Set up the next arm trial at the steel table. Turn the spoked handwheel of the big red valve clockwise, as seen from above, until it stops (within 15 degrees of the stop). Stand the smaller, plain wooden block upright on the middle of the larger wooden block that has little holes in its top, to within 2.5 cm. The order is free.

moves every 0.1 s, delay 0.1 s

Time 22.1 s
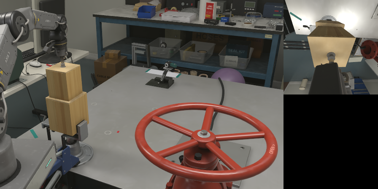C525 R411622586504600502599496486000e393560500

R500497499
hold
hold
hold
hold
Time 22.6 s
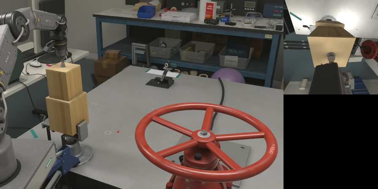C525 R411622586504600502599496486000e393560500

hold
R500500500500500500530
hold
hold
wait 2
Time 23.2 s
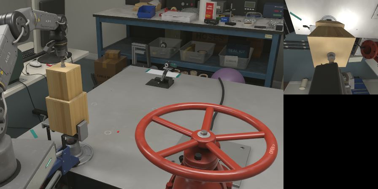C525 R411622586504600502599496486000e393560500

hold
hold
hold
R500498499
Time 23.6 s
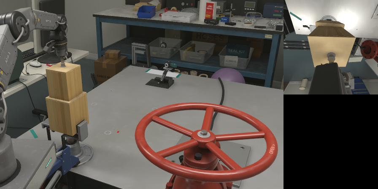C525 R411622586504600502599496486040e393560500

R500491498501500500500
R499485498503500500500
R499483497508500499500
R499483496513500498500
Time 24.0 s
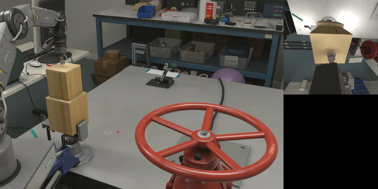C525 R410618585505600506599496486040e393557498

R499482494516500498500
R500483492517500498500
R499483490517500498500
R499484488517500498500
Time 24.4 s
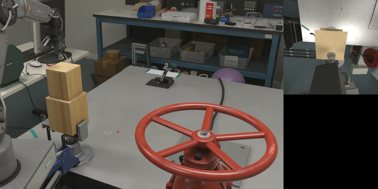C525 R410610582508595530599496485040e390544486

R499486486517500498500
R498487486517500498500
R498487485517500498500
R498487485517500499500
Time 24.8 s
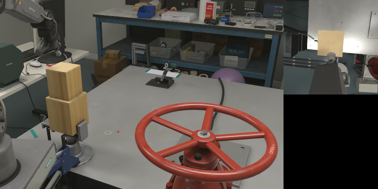C525 R409604575512582556599497484040e389531468

R499488486516500499500
R499490488513500498500
R499493491510500499500
R499496495506500500500
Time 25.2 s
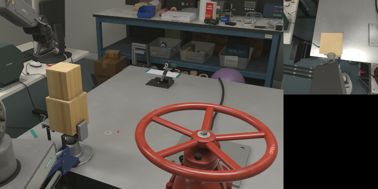C525 R409599570513570571599498484040e389527459

R500498498503500500500
hold
hold
hold
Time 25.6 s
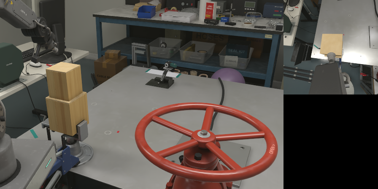C525 R408599570513566574599499484040e389526456

hold
hold
hold
hold
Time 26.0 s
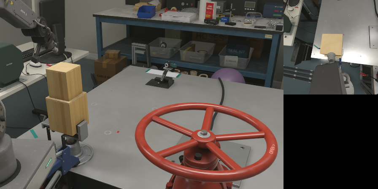C525 R409599570513566574599499484040e389526456

hold
hold
hold
hold
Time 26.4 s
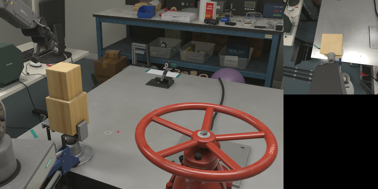C525 R409599570513567574599499484040e389526456

hold
hold
hold
hold
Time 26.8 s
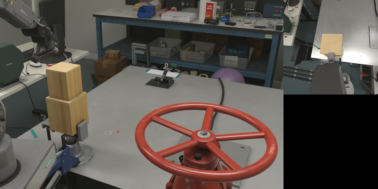C525 R408599570513567574599499484040e389526456

done
